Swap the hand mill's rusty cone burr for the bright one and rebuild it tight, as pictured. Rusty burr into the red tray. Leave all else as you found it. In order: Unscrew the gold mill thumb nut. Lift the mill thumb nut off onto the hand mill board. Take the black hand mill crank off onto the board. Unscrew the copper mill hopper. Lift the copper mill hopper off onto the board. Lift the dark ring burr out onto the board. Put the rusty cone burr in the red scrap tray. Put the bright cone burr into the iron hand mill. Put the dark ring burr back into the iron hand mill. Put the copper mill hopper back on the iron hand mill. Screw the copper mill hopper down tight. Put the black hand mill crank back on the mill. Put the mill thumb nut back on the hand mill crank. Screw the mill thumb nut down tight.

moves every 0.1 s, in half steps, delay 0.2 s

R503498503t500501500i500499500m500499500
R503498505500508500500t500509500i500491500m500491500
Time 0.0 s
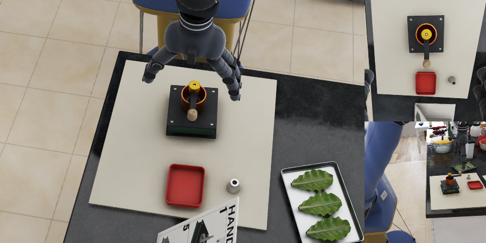C559 R508715401501600500599499484152t500408677i515590678m485590678e434622488

R504498514500520500500t500512500i500488500m500488500
R503500527499542502500t500511499i500489499m500489499
R505504542499568502500t500508499i500490499m500490499e470516489
R507510549500584500500t500507500i500489500m500489500e462520485
R506514551502586501500t500506500i500495500m500495500
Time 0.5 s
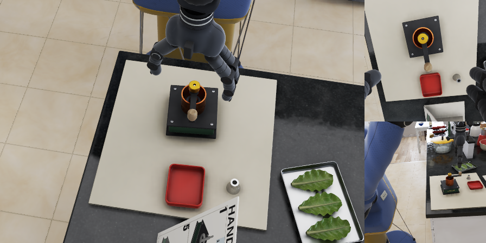C559 R509715405500600499592499462133t500421677i515577678m485577678e431623488

R506520548502582501500t500506500i500495500m500495500e468514491
R507526543500576500500t500507500i500496500m500496500e482494514
R507524538500562500500t500504502i500492501m500492501e490488523
R505518531500546500500t500499500i500498500m500498500e488500508
R504510517500528500500t500501500
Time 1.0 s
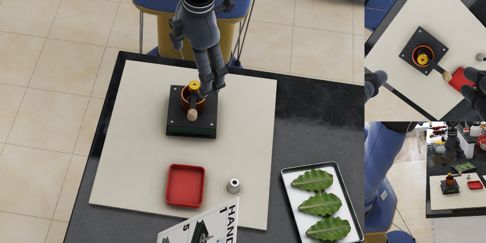C559 R510721417500600500542500409113t500431677i515567678m485567678e423626487

Rt500511500i500492500m500492500
R502500501501502498500t500502500i500501500m500501500
Rt500500499
Rt500496499
hold
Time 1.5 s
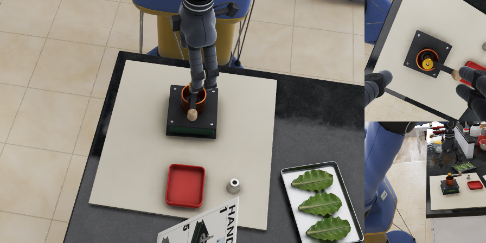C559 R510723420500600500526500403103t500436678i515562678m485562678e421626488

hold
R506496502
hold
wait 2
R503504503500502500500t500508500i500496500m500496500
R503510503500504500500
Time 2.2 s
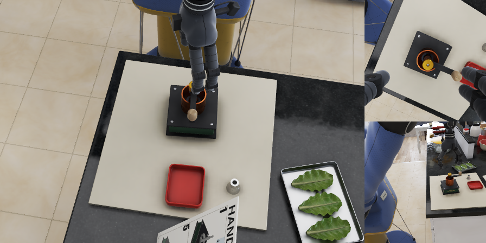C559 R510723420500600500526500403109t500433677i515566678m485566678e421626488

R504512501499504502500t500506500i500496500m500496500
R504512501499504502500t500501500i500496500m500496500
R506512502500504500500i500496500m500496500
R504514501500504500500i500496500m500496500
R504514501500504500500t500502500i500495500m500495500
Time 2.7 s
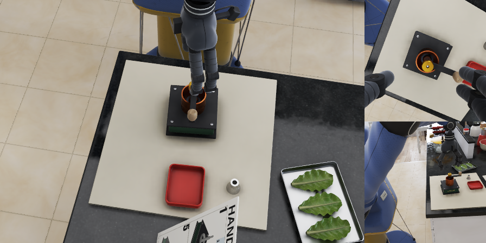C559 R510726420500600500523500403098t500440677i515561678m485561678e421627486

R504514501500504500500t500503500i500495500m500495500
R504514501500504500500t500503500i500495500m500495500
R504516501500504500500t500503500i500495500m500495500
R504514501500504500500i500495500m500495500e497506492
R504514501500504500500t500503500i500495500m500495500
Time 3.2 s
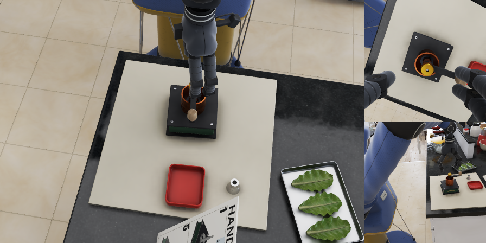C559 R511730420500600500519500402089t500443677i515554678m485554678e420629484

R503514503t500504500i500495500m500495500
R503514503t500505500i500495500m500495500
R502514501t500505500i500495500m500495500
R502514501t500505500i500495500m500495500
R503512503t500505500i500495500m500495500
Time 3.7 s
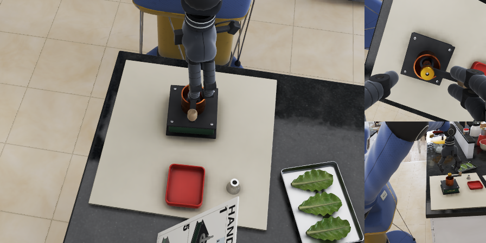C559 R511735420500600500517500401076t500448677i515547678m485547678e419631482

R503510503t500505500i500495500m500495500
R503510503t500505500i500495500m500495500
R502510501t500505500i500495500m500495500
R503510500t500505500i500495500m500495500
R503510500t500505500i500495500m500495500
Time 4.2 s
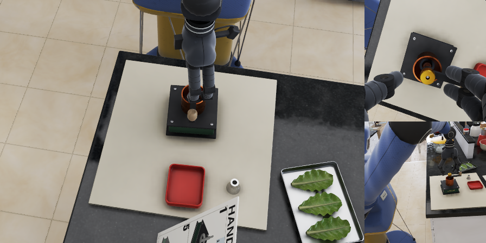C559 R511738420500600500517500401062t500455677i515540678m485540678e419633479

R503508503t500505500i500494500m500494500
R503506503t500505500i500494500m500494500
R503504503t500505500i500494500m500494500
R502502501t500505500i500494500m500494500
R502500501t500505500i500494500m500494500
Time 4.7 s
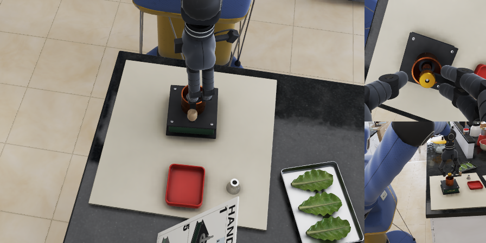C559 R511741419500600500517500401047t500462677i515532678m485532678e418635478

R502500501t500505500i500494500m500494500
Rt500505500i500494500m500494500
R503498503t500505500i500494500m500494500
Rt500505500i500494500m500494500
Rt500505500i500494500m500494500
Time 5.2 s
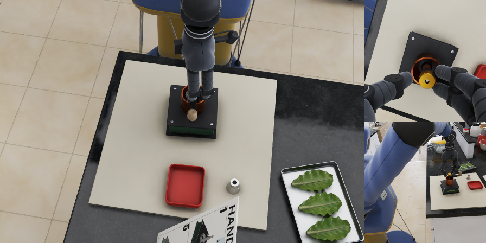C559 R511742419500600500517500401031t500470677i515523678m485523678e418635477

Rt500505500i500494500m500498500
Rt500505500i500494500
Rt500505500i500500499m500500499
Rt500505500i500500499
Rt500505500
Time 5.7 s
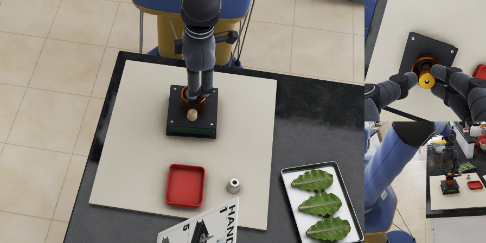C559 R511742419500600500517500401018t500478677i515518679m485520679e418635478

Rt500504498i500493498m500494498
R502498501499498502500t500512494i500485495m500487495
R502498501500494500500t500520490i500479492m500480493e502496504
R503498503500486500500t500522490i500480492m500481493
R502496501500472500500m500483494
R500496503500456500500m500484494
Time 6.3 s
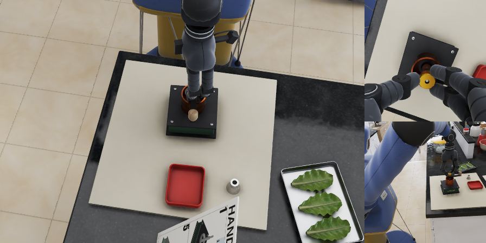C559 R511742419500600500519500402012t500481676i515516678m485517677e418634478

R500496503500436500500e507486514
R502496501500416500500
R500496500502404501500e516478522
R500496500502400501500
R501496498500400500500e521474524
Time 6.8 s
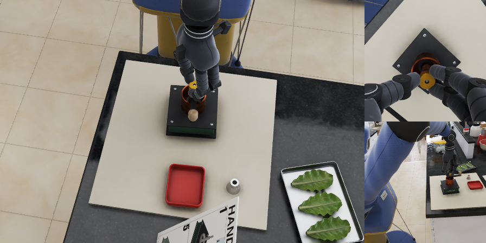C559 R511742419500600500562500422012t500482676i515516678m485517677e420631481

R501496498500400500500
R501496498500400500500e523476523
R501496498502398501500
R504496498502396501500e529476525
R504496498500396500500
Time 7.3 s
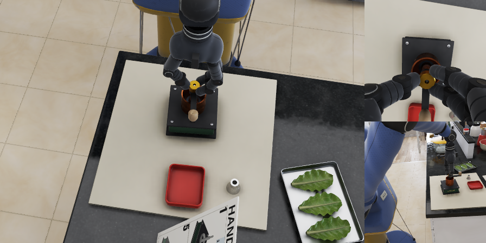C559 R510742419500600500600500502012t500482676i515516678m485516677e425625488

R504496498500396500500e529476528
R506496500500394500500
R506496500500396500500e534476528
R506496500500396500500
R504496501500396500500
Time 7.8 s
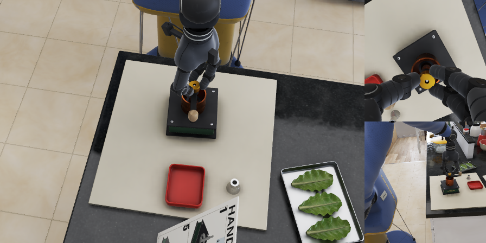C559 R511742418500600500556500583012t500482676i515515678m485516677e432618495

R506496502500396500500e536480526
R506496502500394500500
R506496502500396500500e539480529
R505496504500396500500
R505496504500396500500e539482529
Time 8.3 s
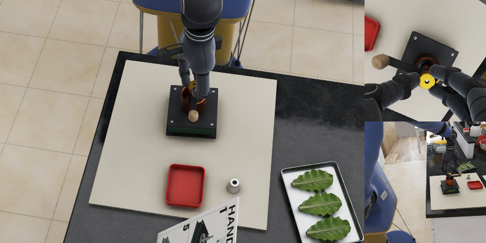C559 R511742418500600500464500593011t500482676i515516678m485516677e442612503

R505496504500394500500
R503496505500396500500e540486527
R503496505501396498500
R503496505501396498500e541488526
R502496504500396500500
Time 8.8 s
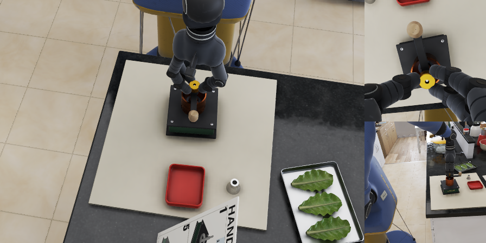C559 R512742418499600500403499524011t500482676i515516678m485516677e453608511

R502496504500396500500
R500496506500398500500
R499496504501402498500e525498511
R500496503502412501500e511500502
R500496503500448500500
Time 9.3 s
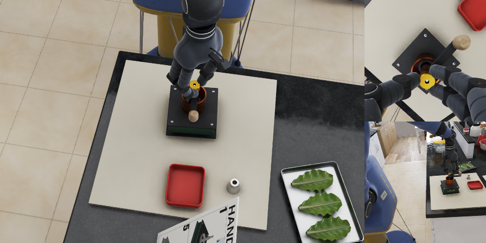C559 R512742419500600500425500434011t500482676i515516678m485516677e464605518

R500496503500482500500
hold
hold
R503498503500500500500
hold
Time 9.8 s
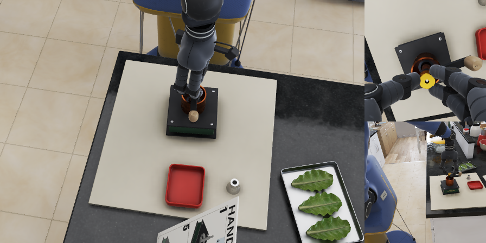C559 R512742419500600500458500409011t500482676i515516678m485516677e466604519

hold
hold
R502496501500502500500t500517492i500485493m500488495e491504489
R502496501500510500500t500507498i500494498m500495499e475506483
R502496501500534500500t500499500i500501500m500501500e440512463
R504498501500562500500t500498500i500502500m500502500e407524439
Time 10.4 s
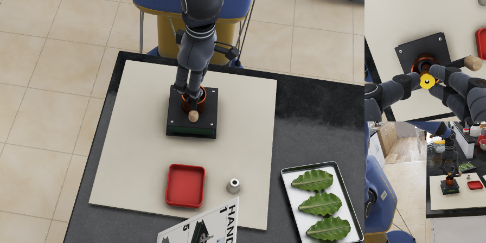C559 R512742419500600500457500410011t500482676i515516678m485517677e465604519

R503498500500588500500t500497500i500503500m500503500e395536426
R503498500500602500500t500496500i500504500m500503500
R504498501499606502500t500495500i500507500m500504500
R507498501499604502500t500495500
R506498500499604502500t500498500i500503500
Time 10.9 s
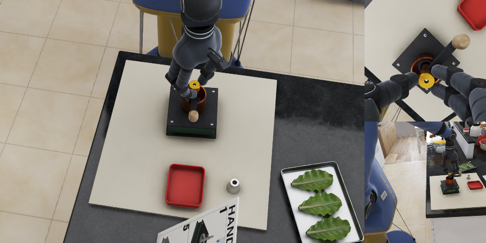C559 R511741419501600500413501451020t500477676i515519678m485520678e444610506

R501498498500604500500m500502500
R501498498500604500500t500501500m500501500e474524466
R500498500499604502500
R502498501499604502500
R502498501500604500500e474526466
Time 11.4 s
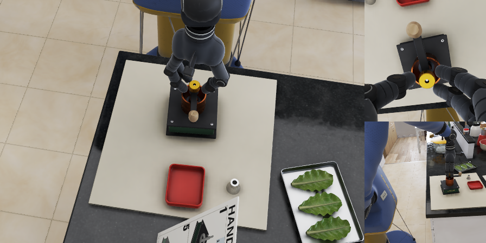C559 R512741418501600500410501543027t500474676i515524678m485524678e434616497

R500500500500604500500
R502498501499604502500
R502498501499602502500e478528470
R502498501500602500500
R500498503500604500500e480528472
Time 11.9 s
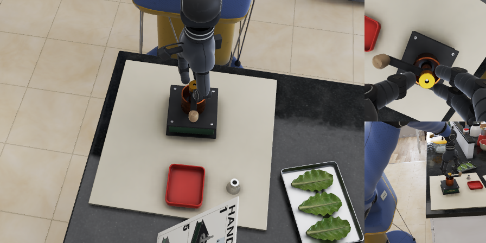C559 R511741418500600500483500599027t500474676i515524678m485524678e427623489

R500498503500604500500
R502498504499604502500e483526474
R502500504499600502500
R502498504500598500500e484524475
R502498504500600500500
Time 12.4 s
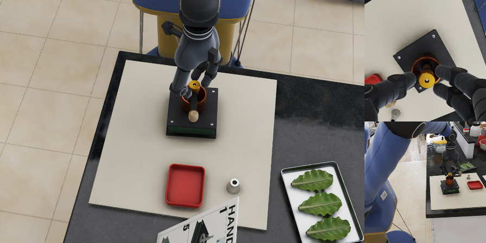C559 R511741418500600500571500570027t500474676i515524678m485524678e421630483

R502498504500600500500e486524477
R502500504500600500500
R503498505500598500500
R505498504499598502500e492524479
R505498504499598502500
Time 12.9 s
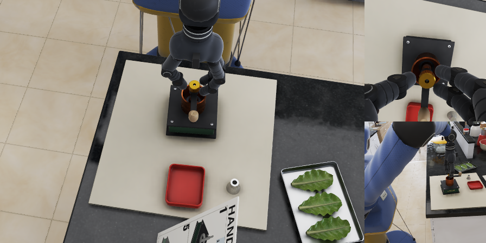C559 R510741419500600500599500486027t500474676i515524678m485524678e417636477

R505498504500578500500
R503498503500538500500
hold
hold
R504498501500500500500
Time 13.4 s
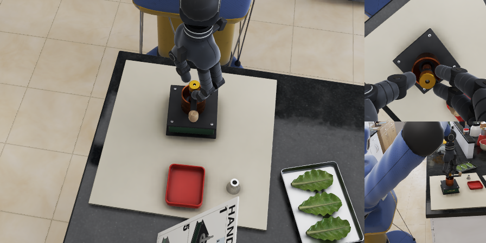C559 R511742419500600500566500425027t500474676i515524678m485524678e414642472

Re502498501
hold
hold
Rt500504500i500495500m500495500e502494504
Re505486510
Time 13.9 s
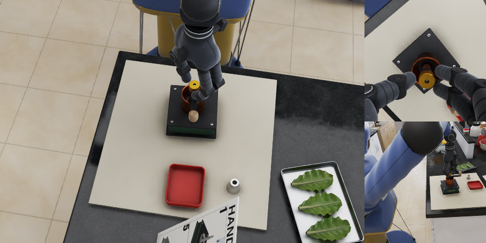C559 R511741419500600500566500425027t500474676i515524678m485524678e415641473

R503496503500498500500t500504500i500495500m500495500e507484514
R503496503500492500500t500504500i500494500m500495500e507486514
R502496501500470500500t500504500i500495500m500495500e507486514
R502498501500446500500t500504500i500494500m500499500
R502498501500422500500t500502499i500498499m500498499e508484515
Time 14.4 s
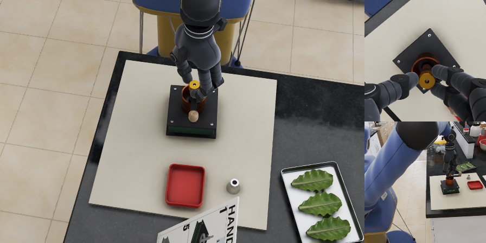C559 R511741419500600500568500426017t500479676i515519678m485519678e417637476

R503498500500408500500t500506498i500495498m500495498
R503498500500406500500t500510496i500492496m500491497e513478519
R501498498500410500500t500511495
R503496500500410500500t500512496i500491497m500491497e506492505
R504496498500406500500
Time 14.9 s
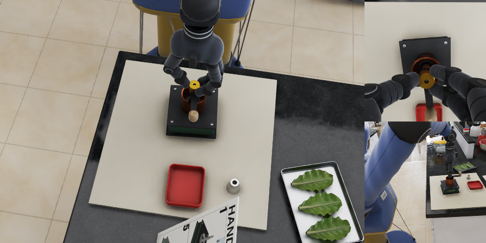C559 R511741419500600500599500487013t500481676i515516678m485517678e420632481

R504498498500402500500e517484515
R506496500502398501500
R506496500502396501500e526476522
R506498500500396500500
R506498500500394500500e523476525
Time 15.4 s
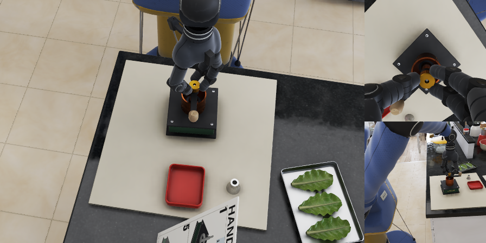C559 R511741418500600500574500568012t500481677i515516678m485516678e423628485

R506498500500394500500
R507498501500396500500e527476527
R507498501500396500500
R506498502500396500500e529476528
R506496502501394498500
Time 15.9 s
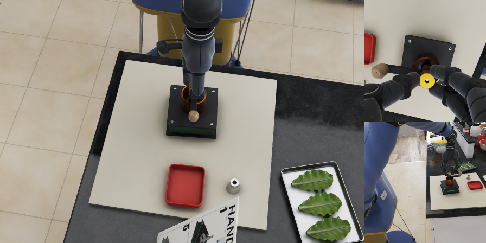C559 R511741418500600500487500599012t500482676i515516678m485516678e430621492

R507498504501396498500
R505498504500396500500e532478528
R505496504500394500500
R505496504500396500500
R503498505500396500500e533482529
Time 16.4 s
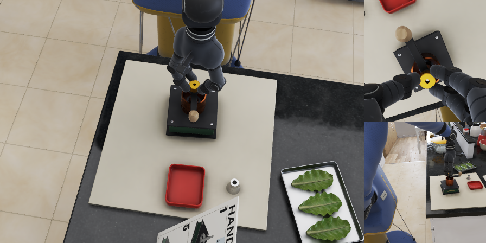C559 R512741418500600500411500546012t500482676i515516678m485517678e438614500

R503498505500396500500
R502498504501394498500e539482529
R502498504501390498500
R500496503500390500500
R500498503500412500500
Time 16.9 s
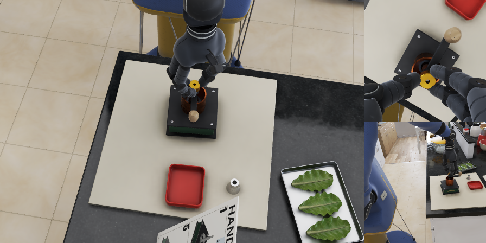C559 R512741419500600500412500452012t500482676i515516679m485517678e448609508

R502498501500454500500
hold
hold
R502498501500502500500t500508497i500492497m500492498
R503498503500508500500t500503499i500497499m500497499e480510483
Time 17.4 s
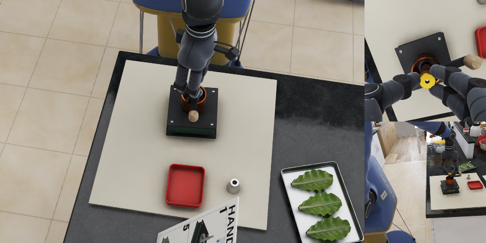C559 R512741419500600500456500410012t500482676i515516678m485517678e455606513

R504498501500534500500t500499500i500501500m500501500e444522458
R504498501500562500500t500498500i500502500m500502500e412540430
R506498500500586500500t500497500i500503500m500503500e398556410
R503498500499600502500t500496500i500504500m500504500e420554421
R503498500499606502500t500494500i500508500m500505499
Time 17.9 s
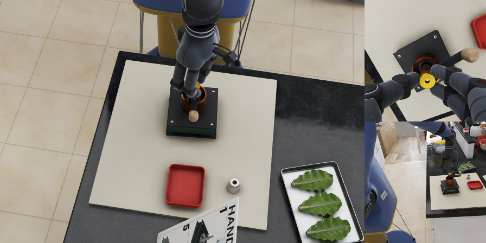C559 R512741419500600500436500423015t500480677i515517679m485519679e444610506

R506498502499604502500i500506499
R506498502500604500500t500498500i500503500m500502500e477526466
R503500500500604500500
R501498498499604502500
R500498497499604502500i500499500m500499500
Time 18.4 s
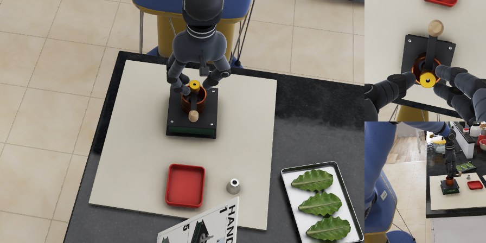C559 R512741419500600500400500506028t500474677i515525678m485525678e429621492

R501498498500604500500e481528470
R502498501500604500500
R500498503499604502500
R502498501499604502500e483528471
R502500501500602500500e490516484
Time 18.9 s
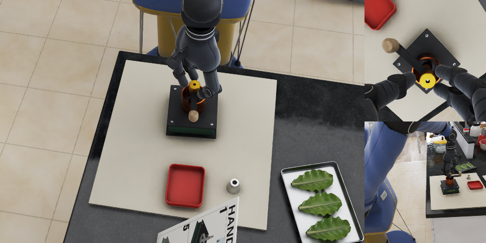C559 R512741418500600500448500585027t500474677i515524679m485524678e423628484

R502498501500594500500
R500498503499588502500e492516485
R500498503499592502500
R500498503500598500500e486524480
R500498503500598500500
